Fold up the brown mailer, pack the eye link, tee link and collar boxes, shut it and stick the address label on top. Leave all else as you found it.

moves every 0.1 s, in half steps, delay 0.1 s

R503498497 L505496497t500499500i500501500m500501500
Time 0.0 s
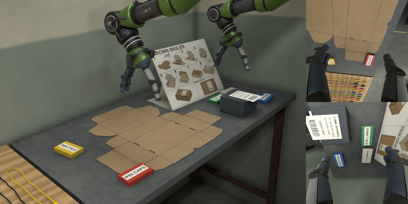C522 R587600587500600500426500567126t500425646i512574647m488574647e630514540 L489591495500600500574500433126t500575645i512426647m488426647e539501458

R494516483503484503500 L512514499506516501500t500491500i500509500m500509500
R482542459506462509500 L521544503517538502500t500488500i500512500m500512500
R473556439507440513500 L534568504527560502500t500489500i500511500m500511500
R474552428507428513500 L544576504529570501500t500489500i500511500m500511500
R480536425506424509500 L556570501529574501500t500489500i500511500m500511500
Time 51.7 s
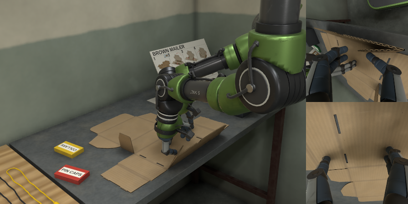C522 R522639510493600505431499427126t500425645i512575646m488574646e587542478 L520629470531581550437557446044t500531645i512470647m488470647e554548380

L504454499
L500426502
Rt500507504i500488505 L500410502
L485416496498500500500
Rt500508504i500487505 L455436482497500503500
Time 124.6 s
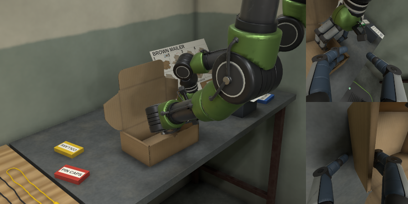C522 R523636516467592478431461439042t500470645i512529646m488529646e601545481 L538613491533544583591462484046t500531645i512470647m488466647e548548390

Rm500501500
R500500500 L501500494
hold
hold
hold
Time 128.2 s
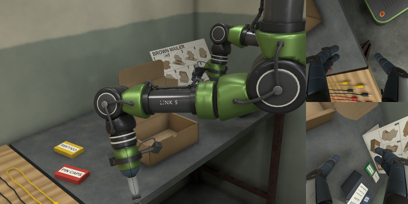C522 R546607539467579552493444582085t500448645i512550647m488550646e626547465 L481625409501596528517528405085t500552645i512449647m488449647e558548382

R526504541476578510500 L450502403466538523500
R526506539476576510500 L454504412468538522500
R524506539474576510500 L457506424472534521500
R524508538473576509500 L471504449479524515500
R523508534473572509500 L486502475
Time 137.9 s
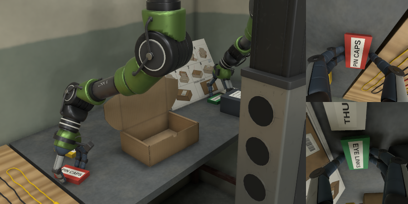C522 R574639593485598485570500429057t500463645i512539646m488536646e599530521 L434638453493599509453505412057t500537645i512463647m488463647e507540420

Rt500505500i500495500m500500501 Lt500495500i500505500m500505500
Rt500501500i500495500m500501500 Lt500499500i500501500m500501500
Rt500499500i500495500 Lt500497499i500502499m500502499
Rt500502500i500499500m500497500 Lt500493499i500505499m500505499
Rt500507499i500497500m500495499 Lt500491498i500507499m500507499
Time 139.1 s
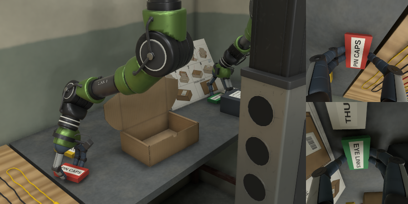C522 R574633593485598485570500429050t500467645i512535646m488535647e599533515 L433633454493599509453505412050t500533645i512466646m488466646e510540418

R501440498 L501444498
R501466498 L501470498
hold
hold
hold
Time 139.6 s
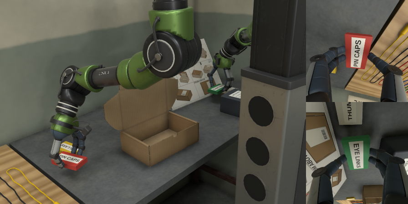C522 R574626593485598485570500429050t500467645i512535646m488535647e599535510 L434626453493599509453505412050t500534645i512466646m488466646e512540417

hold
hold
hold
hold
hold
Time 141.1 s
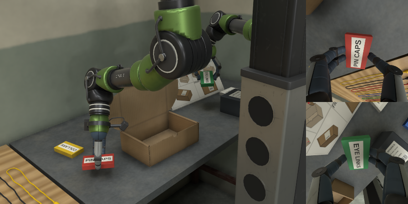C522 R555603569509599512600491499050t500467645i512535646m488535647e600540480 L459629454485599505519508402050t500534645i512466646m488466646e517539409

R468438427524430482500 L588508481499440496500
R471440431524430482500 L589508478499442494500
R471444433524430482500 L585508477498446492500
R472448437524430482500 L577510477500450492500
R473450439522430482500 L553506483500466492500
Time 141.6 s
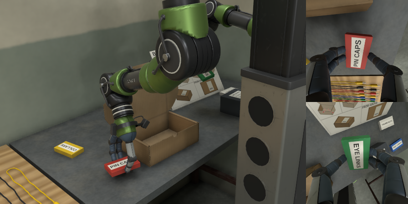C522 R548591555510592537585473545050t500467645i512535646m488535647e607540470 L477631450487599498558505419050t500534645i512466646m488466646e520538402

R473454441522430482500 L529504491501482496500
R473456441522430482500
R474460443522428482500
R474464445520428481500
R472468445520428481500
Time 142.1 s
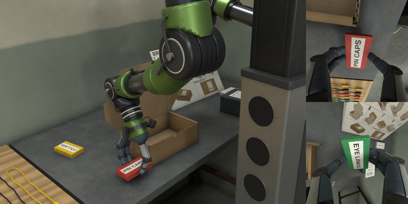C522 R542581543497584555547453574050t500467645i512535646m488535647e614539466 L483632449490599497567504426050t500534645i512466646m488466646e521537401

R473474447520428481500
R473478447518428481500
R473486447516428482500
R473490449516432482500
R481494463511452487500
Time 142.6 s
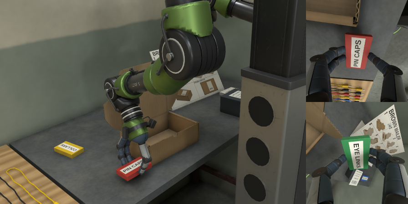C522 R536576531477577559497438579050t500467645i512535646m488535647e620538466 L483632449490599497567504426050t500534645i512466646m488466646e521537401

hold
hold
hold
hold
hold
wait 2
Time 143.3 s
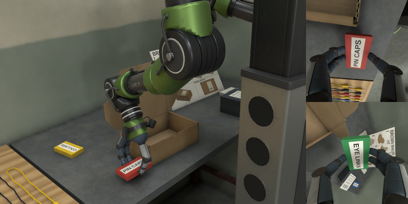C522 R534576528471576558482436575050t500467645i512535646m488535647e620538467 L482632449490599497567504426050t500534645i512466646m488466646e521537401

R500500500
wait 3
R491500482504476493500
R483504463509452486500
R473510449513432478500
R472518445513428476500
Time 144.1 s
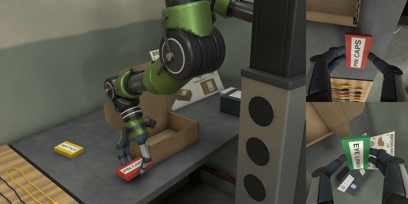C522 R532577525466576555467435569050t500467645i512535646m488535647e621538468 L482632449490599497567504426050t500534645i512466646m488466646e521537401

R471526447512428474500
R471534449512428472500
R470542452510428473500
R470550452509430471500
R470560454509430469500
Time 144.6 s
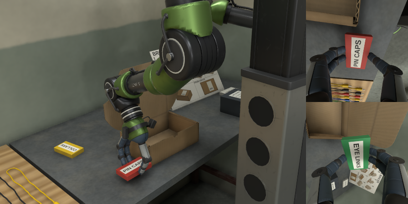C522 R524585513454580538423442529050t500467645i512535646m488535647e619538473 L482632449490599497567504426050t500534645i512466646m488466646e521537401

R469568456508432467500
R470578460508432465500
R469584464508434463500
R470592468509434461500
R469598473509434459500
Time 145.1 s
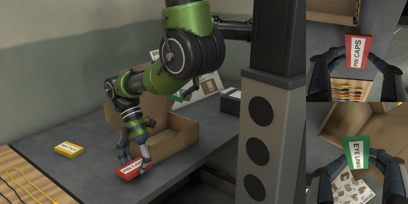C522 R518600505460589524408462487050t500467645i512535646m488535647e608540477 L482632449490599497567504426050t500534645i512466646m488466646e521537401

R470606476508436457500
R472608480508438457500
R478602487507442459500
R484590492506448464500
R490560494502464475500
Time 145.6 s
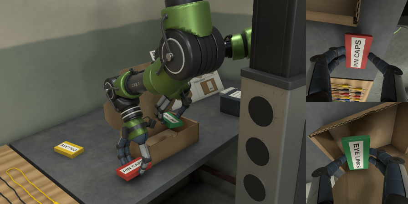C522 R512623500481597515418492444050t500467645i512535646m488535647e589540478 L482632449490599497567504426050t500534645i512466646m488466646e521537401

hold
hold
L502498500
hold
hold
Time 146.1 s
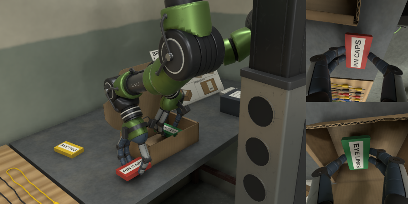C522 R512629500487598514425499434050t500467645i512535646m488535647e584539478 L482632449490599497567504426050t500534645i512466646m488466646e521537401

hold
hold
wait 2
R502518500503500503500 L504510501499500502500
R501538498504498507500 L504520501497500505500
R501548498504498507500 L504528501498502507500
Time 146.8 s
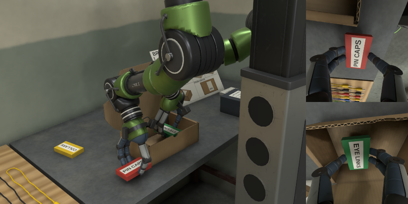C522 R512632500485598515425499434050t500467645i512535646m488535647e584539478 L482634449489599496567504426050t500534645i512466646m488466646e520537401

R501540498 L502526500498502507500
R502524500 L504518499
hold
L502502500
R502498500
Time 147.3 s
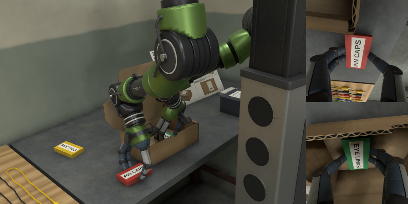C522 R511637500483597515425498434050t500467645i512535646m488535647e582538478 L483638449486599495566505425050t500534645i512466646m488466646e518538402

hold
R502500500t500506499i500495499m500494499 Lt500493499i500505500m500505500
Rt500502500i500498500m500498500 Lt500498500i500502500m500502500
Rt500499500i500501500m500501500 Lt500501500i500499500m500499500
Rt500498500i500502500m500502500 Lt500502500i500498500m500498500
Rt500497500i500504500m500503500 Lt500503500i500497500m500497500
Rt500496500i500505500m500504500 Lt500504500i500496500m500496500
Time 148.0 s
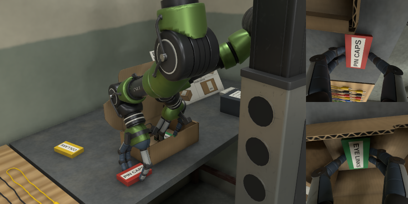C522 R511637500483597515425498434054t500465645i512536646m488536647e582538478 L482638449486599495566505425054t500536645i512464647m488464647e518538402

Rt500492500i500505500m500506500 Lt500507500i500494500m500494500
Rm500504500
hold
hold
R502494500 L502498500
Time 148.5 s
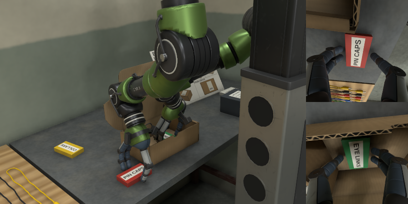C522 R511637500483597515425498434067t500457645i512541646m488541647e582538478 L483638449486599495566505425067t500542645i512459647m488459647e518538402

R502472500 L502486500
R502442500 L502470500
R502410500 L502458500
R502396500 L503454497
R504420499 L503466497
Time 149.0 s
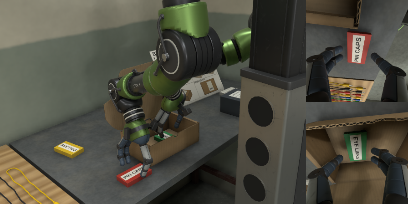C522 R511622500483597515425497434067t500457645i512541646m488541647e588539478 L483631449486599495566505425067t500543645i512458647m488458647e520537400

L502482500
R502488500
hold
hold
R530470530496506499500t500496500i500504500m500505500 L461494509501490506500t500504500i500496500m500496500
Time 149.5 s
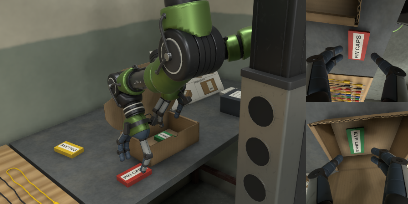C522 R511619500483597515425498434067t500457645i512541646m488541647e590540478 L483630449486599495566505425067t500543645i512458647m488458647e520537399

R562440559491512498500t500491500i500510500m500510500 L421488521505480511500t500510500i500491500m500490500
R591420585489520498500i500509500 L387484527506470515500t500509500i500491500m500491500
R599420595489522498500 L380484525506468515500
R605430600490526500500 L377486518508466517500
R607440602492528500500 L375486512510464516500
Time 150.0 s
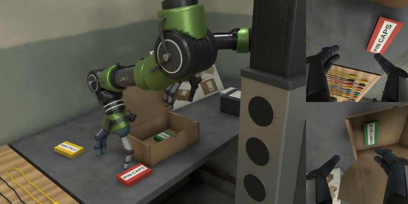C522 R528605516486598510417493444085t500448645i512551647m488551647e603540477 L461627454479598495578514439085t500552645i512449647m488449647e517539410

R609452603494532501500 L376486507512460518500
R610464607496534501500 L380484506512456518500
R611480611498540500500 L387480509515452519500
R614492612502542500500 L397476515515450519500
R614506612504546499500 L408474520517448519500
